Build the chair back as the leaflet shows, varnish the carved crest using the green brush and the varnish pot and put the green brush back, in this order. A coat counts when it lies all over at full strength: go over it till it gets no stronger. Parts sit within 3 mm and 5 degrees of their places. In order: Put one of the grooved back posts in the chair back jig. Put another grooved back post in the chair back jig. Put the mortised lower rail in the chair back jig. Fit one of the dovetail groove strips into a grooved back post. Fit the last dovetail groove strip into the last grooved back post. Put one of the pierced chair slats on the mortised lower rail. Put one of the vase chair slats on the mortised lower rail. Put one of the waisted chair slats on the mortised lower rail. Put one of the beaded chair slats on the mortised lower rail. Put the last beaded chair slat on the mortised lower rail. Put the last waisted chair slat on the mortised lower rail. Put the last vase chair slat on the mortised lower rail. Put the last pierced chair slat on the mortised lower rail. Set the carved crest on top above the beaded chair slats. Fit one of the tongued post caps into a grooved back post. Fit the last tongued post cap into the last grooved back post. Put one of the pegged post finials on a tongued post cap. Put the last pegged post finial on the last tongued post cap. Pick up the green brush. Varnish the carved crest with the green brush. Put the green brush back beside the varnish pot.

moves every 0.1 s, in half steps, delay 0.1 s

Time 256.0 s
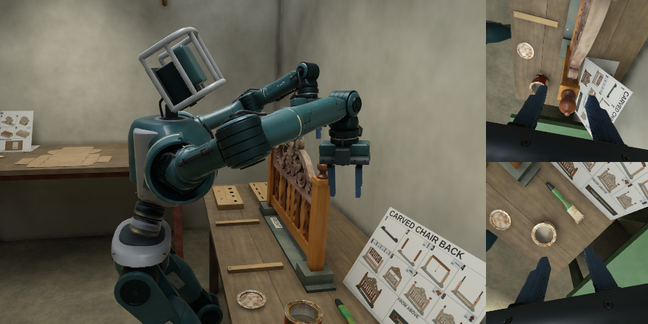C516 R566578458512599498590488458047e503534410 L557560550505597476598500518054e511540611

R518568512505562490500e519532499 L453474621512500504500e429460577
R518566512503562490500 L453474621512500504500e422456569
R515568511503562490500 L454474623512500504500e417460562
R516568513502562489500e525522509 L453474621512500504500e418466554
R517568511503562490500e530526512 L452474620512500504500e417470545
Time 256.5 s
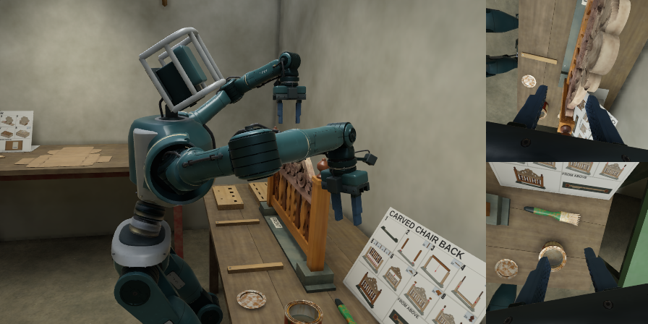C516 R570597461518598492551483415047e508540411 L544553583503599487598500518054e491530631

R517568511503562490500 L455472621511500502500e413468536
R515566511502560489500 L454474619511500502500e414470527
R515568511503562490500e535520523 L453474621510500503500e427486526
R515570511503562490500e537530524 L455474616510500503500e442502527
R515570511503562490500 L460478608507500502500e445500519
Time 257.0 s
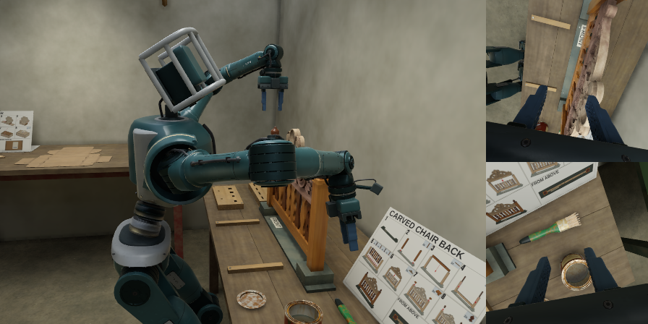C516 R575615464519597483494484402047e517546416 L530545616501600496598500518054e469523641

R515568511502562489500 L467482586e451490506
R513566512502562489500 L478486558e466488500
R513568510503562490500 L489492532e482490498
R513568510505560490500 L498498511503500501500
R511568511503562490500
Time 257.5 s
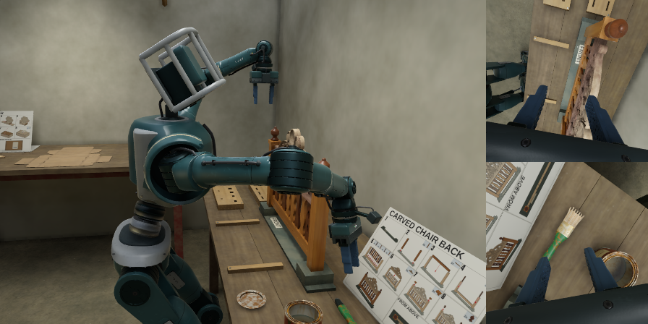C516 R579634467515595475439489421047e527553425 L524542632501600498598500518054e458522643

R511566511503562490500
R511570511503562490500 L500500500
R511578511503560490500
R508584510503554490500
R507588508501544491500
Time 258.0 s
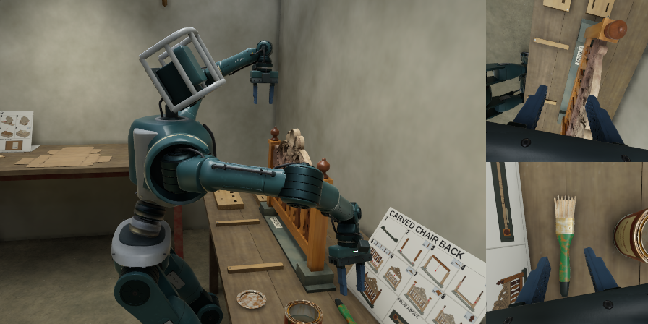C516 R582654470507595470406497467047e535564436 L524542632500600499598500518054e458522643

R505580507502528495500
R503556503501512497500
R501530502499504498500e503512514
R500512500
hold
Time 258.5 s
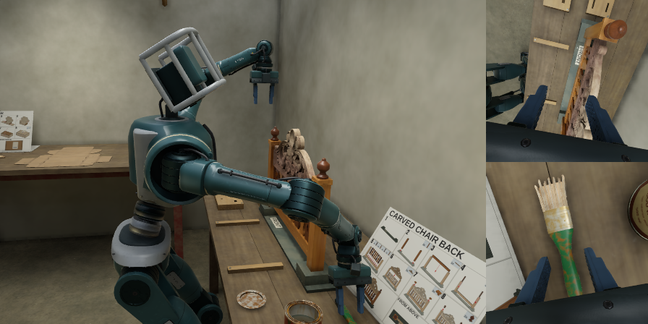C516 R583670471505595469401500485047e537575443 L524542632500600499598500518054e458522643

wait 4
R498498501
hold
hold
hold
R504516499502500499500
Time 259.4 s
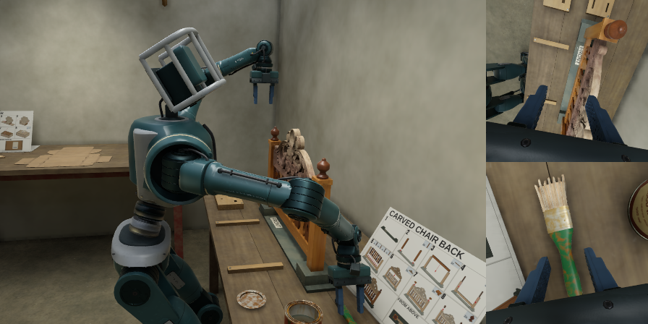C516 R582670471505595469401501485047e537575443 L524542632500600499598500518054e458522643

R506530500
R503538501
R501536502500498500460
R500520500500498500460
R500506500500500500460
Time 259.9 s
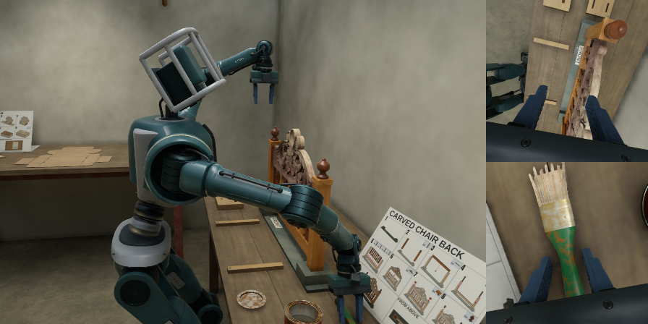C516 R583678471505595470401501485037e537579446 L524542632500600499598500518054e458522643

R502500499500500500467
R500500500
hold
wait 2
R500498500
R500486500
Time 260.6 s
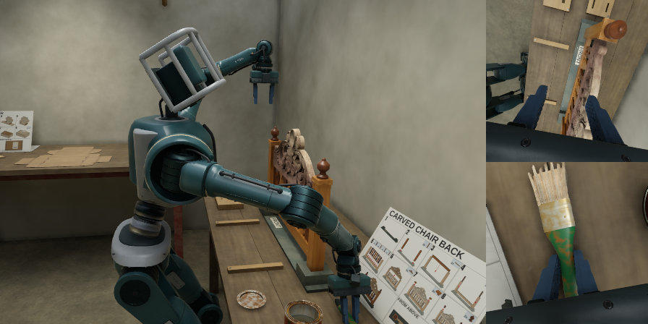C516 R583678471505595470401501484020e537580446 L524542632500600499598500518054e458522643

R500472500
R501460497499498503500
R499456492497492510500
R500456483494478524500
R499460477490464536500
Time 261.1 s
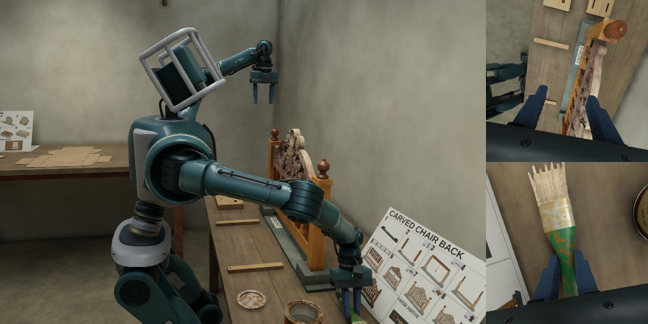C516 R583670470503595470402498482020e537575444 L524542632500600499598500518054e458522643

R499464475486456542500
R497470471486454542500
R499472470486456542500
R500470468487456544500
R502470467487454544500
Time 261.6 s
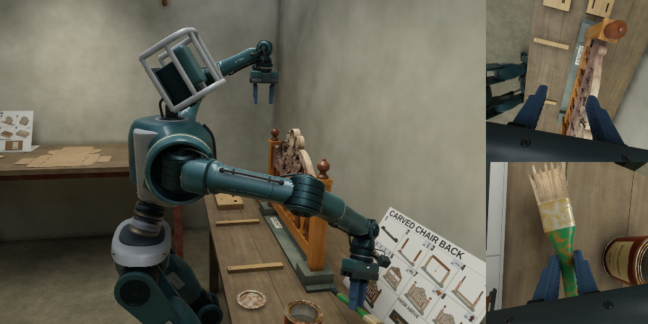C516 R583661463483588456423460449020e539574450 L524542632500600499598500518054e458522643

R504468466486454542500
R506468466486454542500
R508466465486456542500
R510466464487456544500
R513466463487454544500
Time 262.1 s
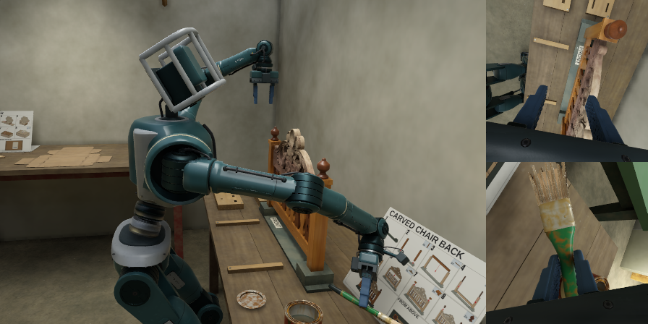C516 R584652454473572437472431433020e541576458 L524542632500600499598500518054e458522643

R517468461487454544500
R520468462486456542500
R521468462486454542500
R524468463486454542500e499500492
R527468464487456544500e496502484
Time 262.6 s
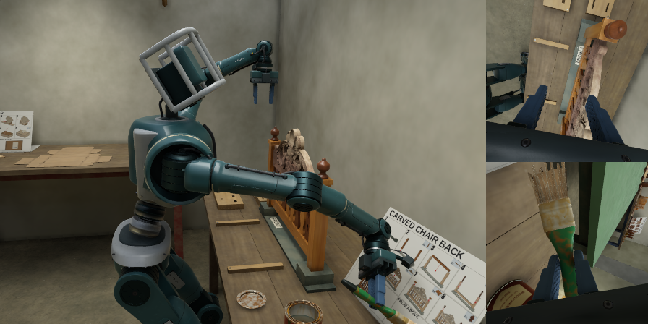C516 R589643444479553418529423443020e541576462 L524542632500600499598500518054e458522643

R529472463487456544500e496500480
R533472464488456541500e498492477
R536470465487454544500e499490475
R536470465487454544500e498488468
R536474467489454543500e495488459
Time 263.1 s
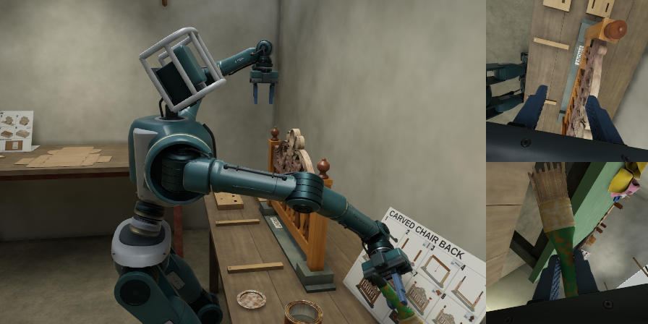C516 R597635434498537407576440475020e541575457 L524542632500600499598500518054e458522643

R538476466488456541500e491490456
R540474465486456542500e490486457
R542474464486454542500e490478457
R544474464488456541500e484476453
R548470458489460539500e485480456
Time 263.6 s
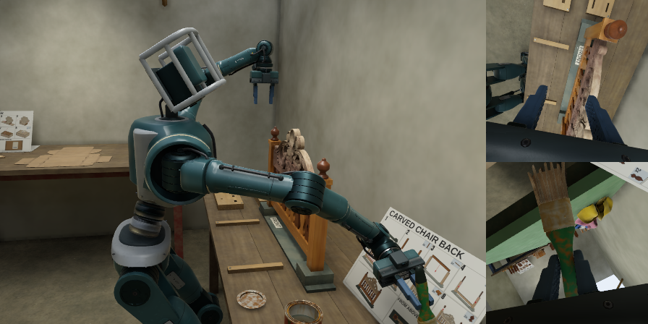C516 R608628424525530408595475518020e538571445 L524542632500600499598500518054e458522643

R551466454491468531500
R540470461495480519500
R526482473497490508500
R514492486
hold
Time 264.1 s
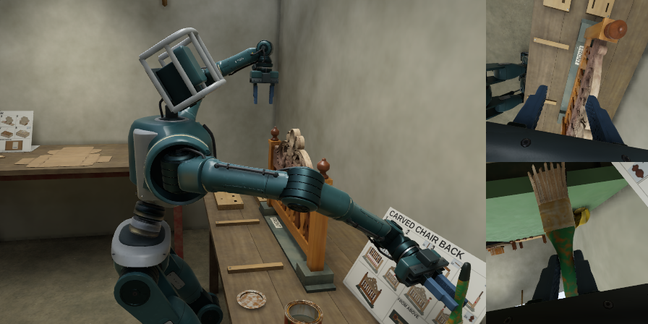C516 R619620414540531414591499542020e536567438 L524542632500600499598500518054e458522643

hold
hold
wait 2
B499502499
B498505498
B496509496
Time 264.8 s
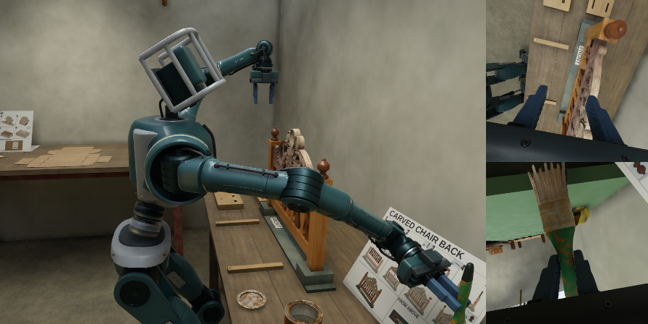C516 R619620413540531414591499542020e535567438 L524542633500600499598500518054e458522643

B494513494
B493517492
B492520491
B490523490
B489526489
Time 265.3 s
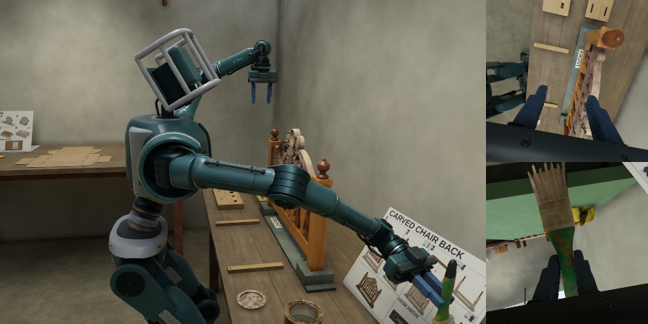C516 R611620417538531413592499540020e529567443 L522542638500600499599500515054e456522650

B488529487
B487531486
B486534485
B486535484
B485537484
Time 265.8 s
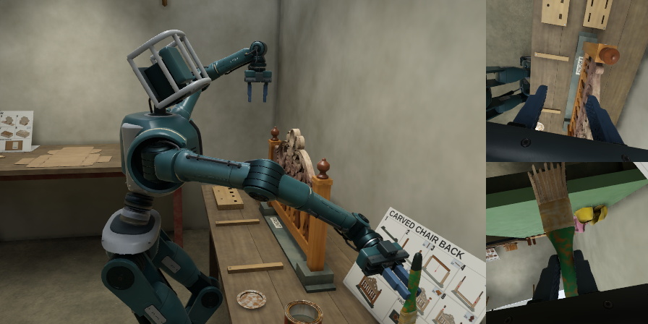C516 R596620423534531411594499535020e516567454 L518542649500600499600500510054e453522664

B485538484
B484538483
B484538482
B484539482
B484539483
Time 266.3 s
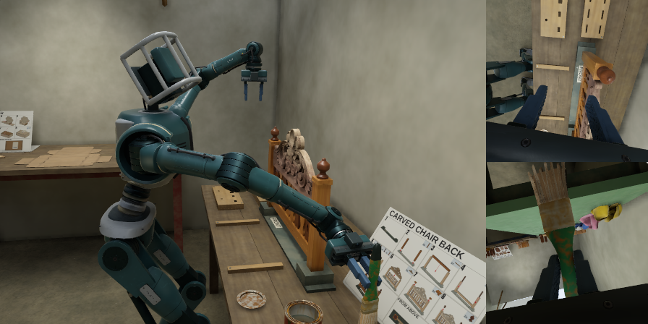C516 R577620433528531409596499529020e499567468 L514542663500600499600500503054e451522682

R501498502 B485538484
B485536484
B486534484
B486533485
B487531486
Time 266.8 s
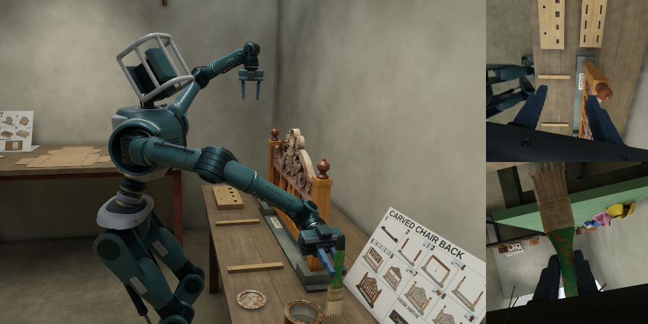C516 R560620443522531407597499523020e484567483 L511542677500600499600500497054e449522699

B488528488
B490525489
B491523490
B492519491
B493516493
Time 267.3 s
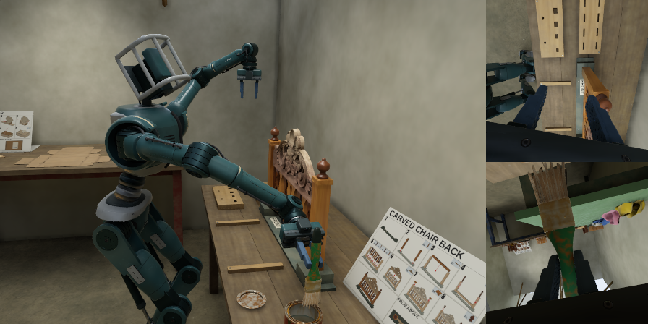C516 R548620451518531407598499519020e474567495 L510542687500600499600500493054e449522713

B495512495
B497508496
B498504498
hold
hold
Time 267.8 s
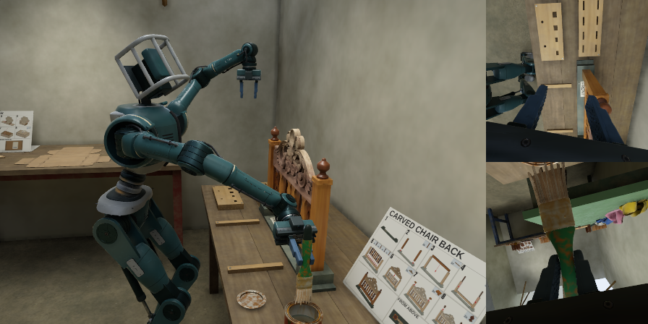C516 R544620454517531406599499517020e470567500 L509542690500600499600500491054e449522718

hold
hold
hold
R503498503
R505496507
R505498507
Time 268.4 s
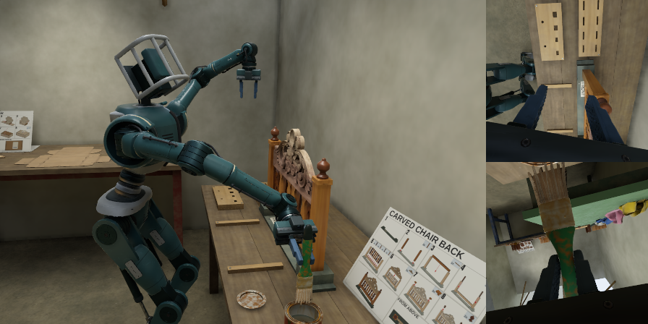C516 R545620454517531406599499517020e470567500 L509542690500600499600500491054e449522718

R504502505
hold
R500502500
hold
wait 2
R500514500
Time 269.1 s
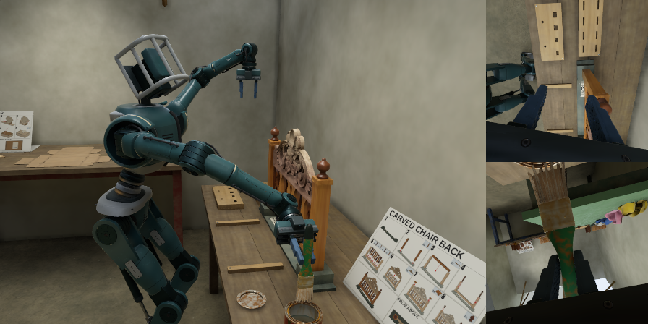C516 R545620455517531406599499517020e471567501 L509542690500600499600500491054e449522718

R500530500500498500500
R502550499
R502564499501500502500
R503572501
R502570499
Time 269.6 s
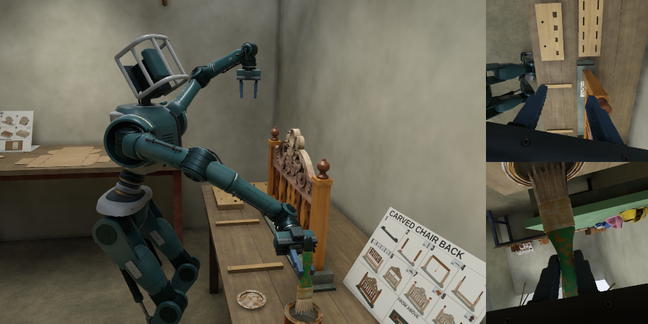C516 R546630455517531406598500518020e472574504 L509542690500600499600500491054e449522718

R502556499
R503538501
R501518502
R500504500
R499484498
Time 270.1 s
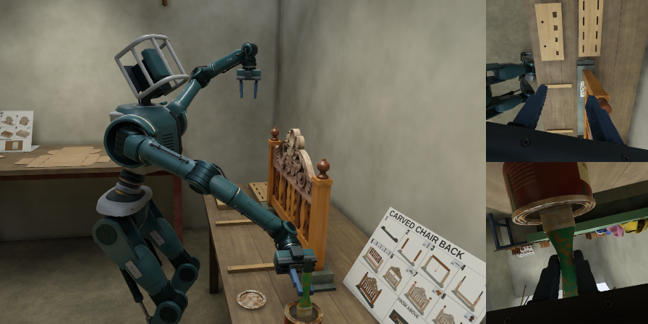C516 R546643455517531407598500518020e474584510 L509542690500600499600500491054e449522718

R499468498
R500448500
R500434500
R500424500
R498428501
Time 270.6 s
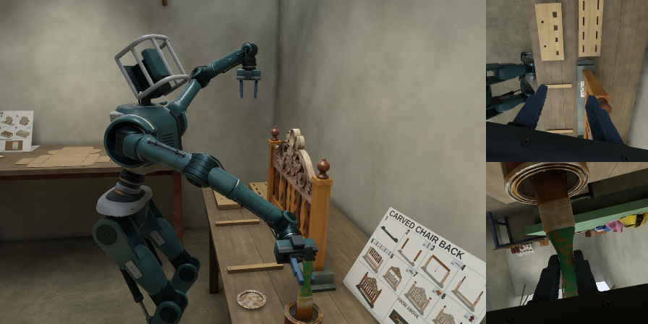C516 R546633455517531407598500518020e473576505 L509542690500600499600500491054e449522718

R498442505502502499500
R496456512507504495500
R489464537517514489500
R479466562528522483500
R473468584536530477500
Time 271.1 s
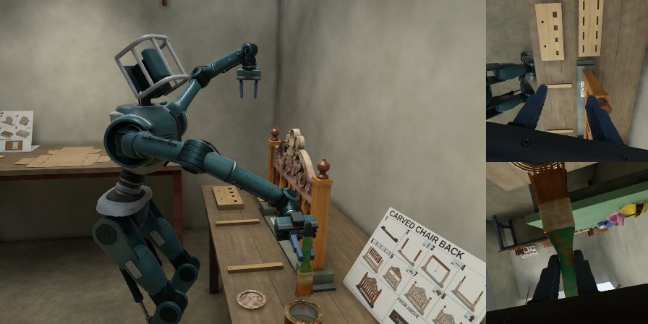C516 R544618458514537408599495513020e470565500 L509542690500600499600500491054e449522718

R470468593542534475500
R468468605544536474500
R465466614543536473500
R465462619543536473500
R467462620542534475500
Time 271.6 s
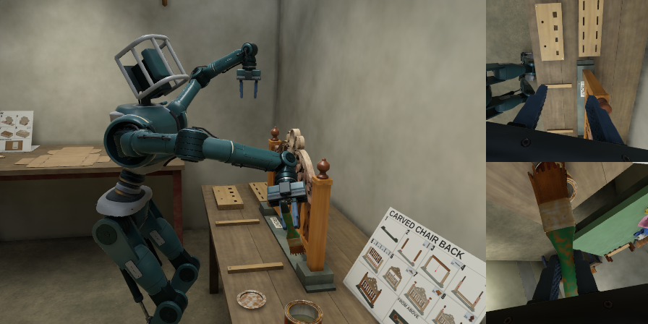C516 R536609485502567426594473478020e467556498 L509542690500600499600500491054e449522718

R469462619541534478500e496480501
R470462621542534475500e495466504
R470462626542534475500e493466503
R471462625542532475500e494478500
R475462623544534474500
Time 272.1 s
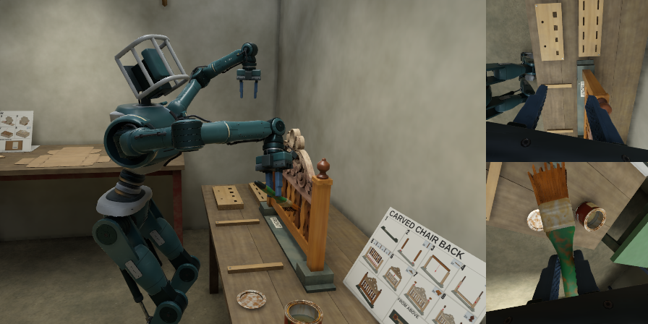C516 R527598517502590456574469440020e465549498 L509542690500600499600500491054e449522718

R476462621546536474500
R479462618546536474500
R483462610546534474500
R487466599544532474500
R495472586539530478500
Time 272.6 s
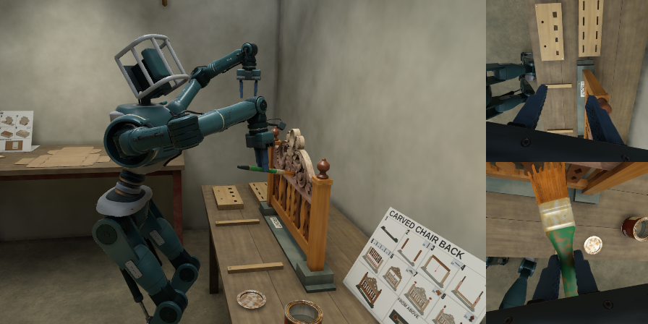C516 R521588548518598492545485412020e464547497 L509542690500600499600500491054e449522718

R504480561526522485500
R510488537516512492500
R507494519
hold
hold
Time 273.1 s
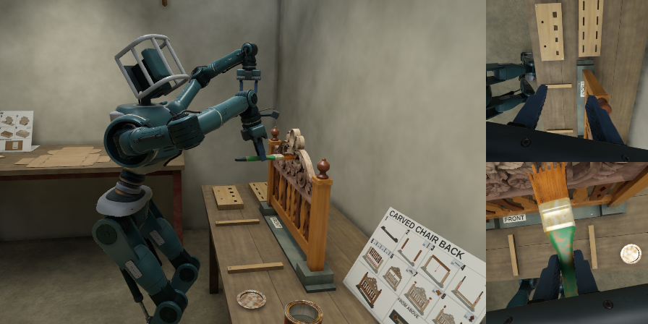C516 R521583563530595509528500404020e464547497 L509542690500600499600500491054e449522718

hold
hold
hold
R501502497
hold
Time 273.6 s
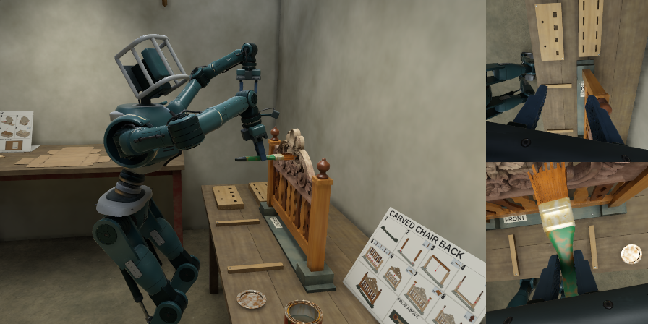C516 R521583563530595509528500404020e464547497 L509542690500600499600500491054e449522718

hold
hold
R510500505499500498500
R522500506
R524500506
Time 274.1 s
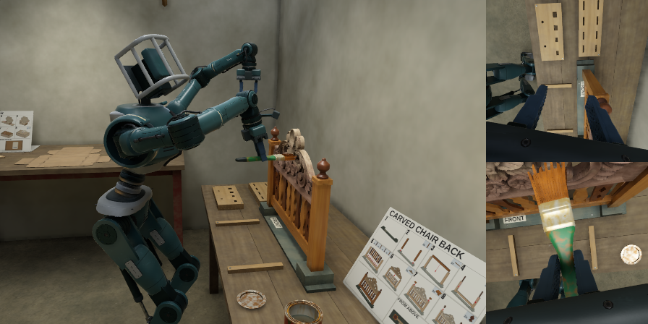C516 R522583563530595509528500404020e464547497 L509542690500600499600500491054e449522718

R519500499502500499500
R514502480
R510504464
R506504472
R502502493
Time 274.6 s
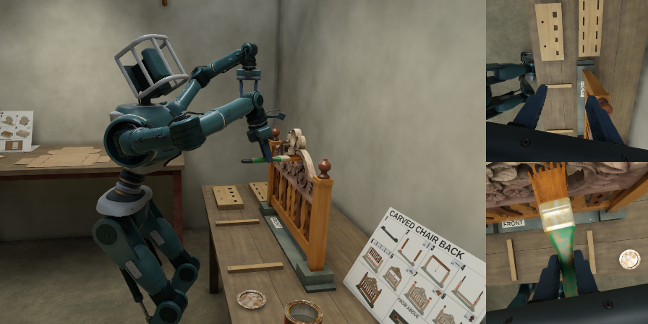C516 R527584559530595510529501404020e465549497 L509542690500600499600500491054e449522718

R497496525
R491490555
R488488573
R485488583
R486492585
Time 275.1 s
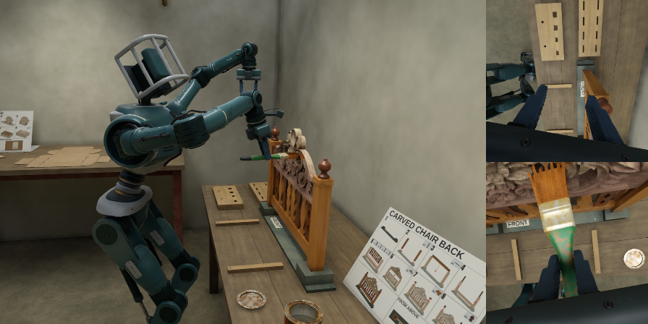C516 R525582568530595509528500404020e468547502 L509542690500600499600500491054e449522718

R486498585
R486500585
R486500585
R486500585
R486500585
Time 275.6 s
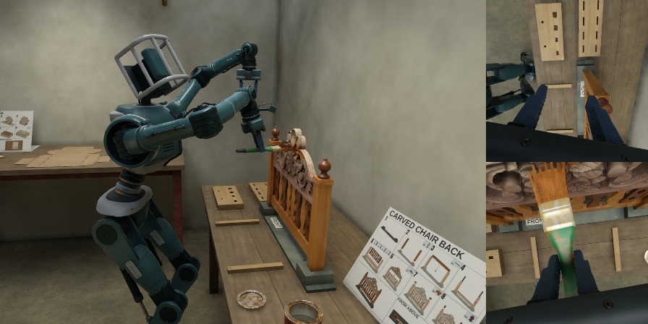C516 R521581591530595509528500404020e477543518 L509542690500600499600500491054e449522718

R486502585
R484506586
R485510583
R487512576
R488508556
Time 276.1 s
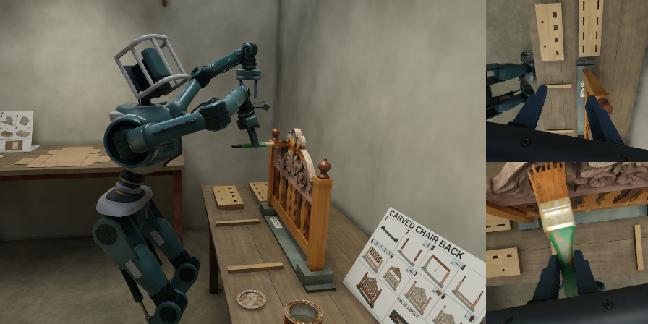C516 R517583615530595509528500404020e482541537 L509542690500600499600500491054e449522718

R490506534
R484504515
R480506504500502500500
R482516509500510500500e497494510
R488532520500520500500
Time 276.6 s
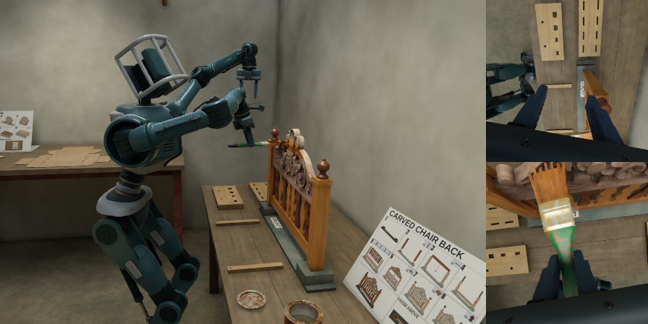C516 R512585623530595509528501404020e482541545 L509542690500600499600500491054e449522718

R494542528500526500500
R499540526500526500500
R509524518500516500500
R516508509500506500500
R514500503
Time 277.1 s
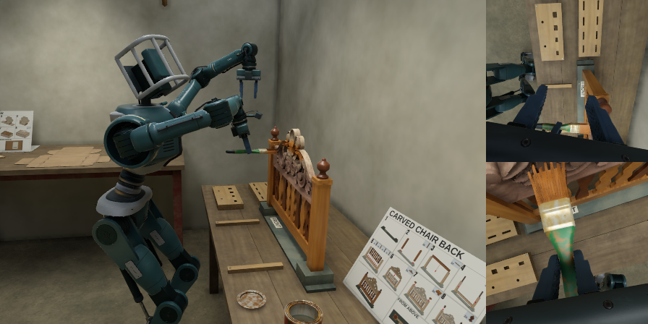C516 R512593629531595503509500400020e482542553 L509542690500600499600500491054e449522718

R504500500
hold
hold
hold
hold
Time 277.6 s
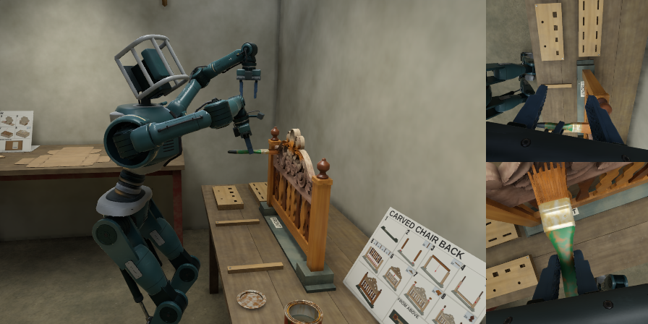C516 R513594629531595503508501400020e483543554 L509542690500600499600500491054e449522718

R501498502
hold
hold
hold
R503502507
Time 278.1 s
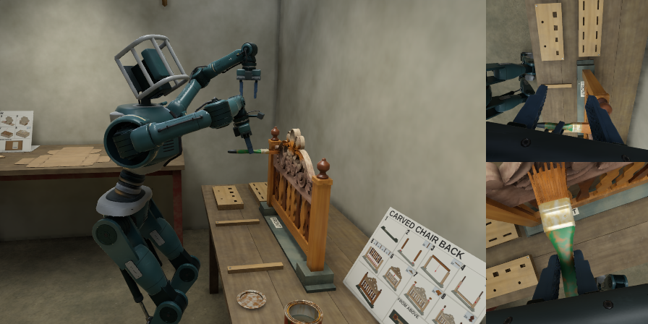C516 R513593630531595503508501400020e483543554 L509542690500600499600500491054e449522718

R505504517
R501506530
R496508534
R497504514
R503496486
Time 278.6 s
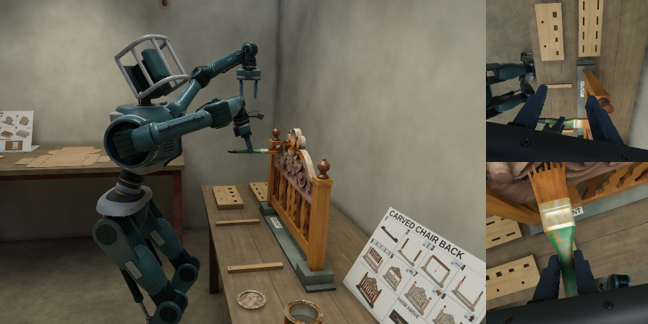C516 R513595635531595503508500400020e482544560 L509542690500600499600500491054e449522718

R511488451
R513484428
R516484419
R517488416
R516494414
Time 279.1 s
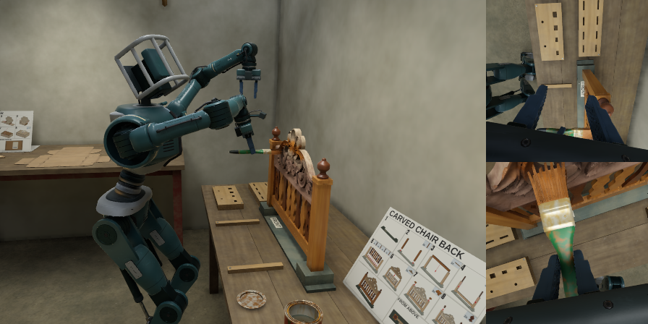C516 R516592622531595503508501400020e483542547 L509542690500600499600500491054e449522718

R515498412
R515502412
R516502414
R516500414
R516500414
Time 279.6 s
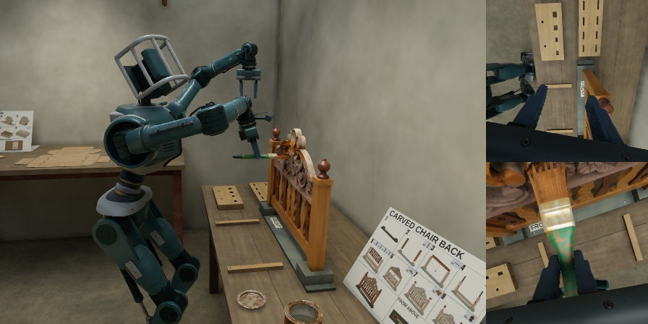C516 R520591599532595503508501400020e480544526 L509542690500600499600500491054e449522718

R516500414
R515500412
R514500415
R515500417
R516500414e464508447
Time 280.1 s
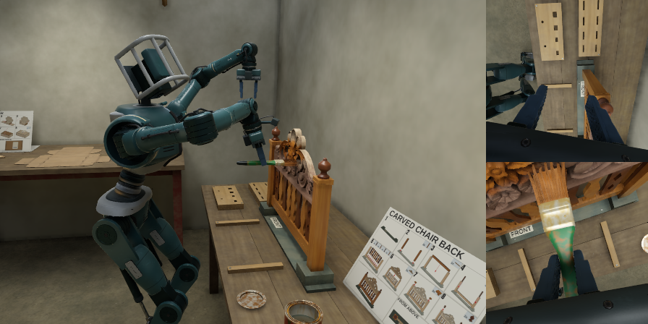C516 R524591575531595503508501400020e472547507 L509542690500600499600500491054e449522718

R516500414e465506454
R516500414e463508454
R515504417
R517510416
R516516419
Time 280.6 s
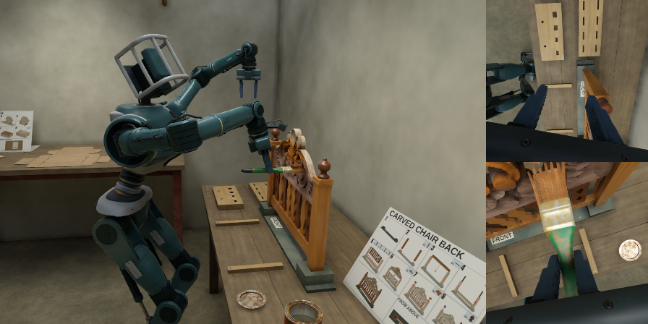C516 R528591552532595503508501400020e462550494 L509542690500600499600500491054e449522718

R512516431
R507512448
R497506469
R482502488
R469500493
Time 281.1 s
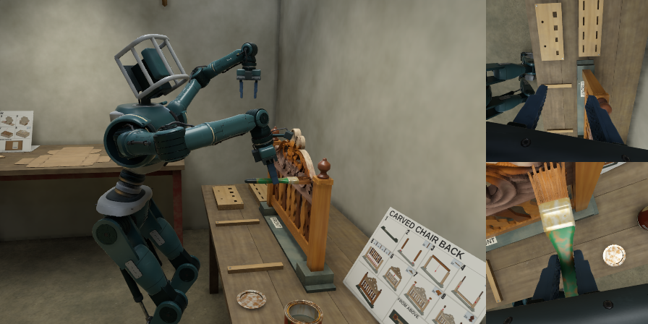C516 R531595536531595503508501400020e455554487 L509542690500600499600500491054e449522718

R463502489496498501500
R470508473488488509500
R484514455478478519500
R498518441467470526500
R506520433462464530500
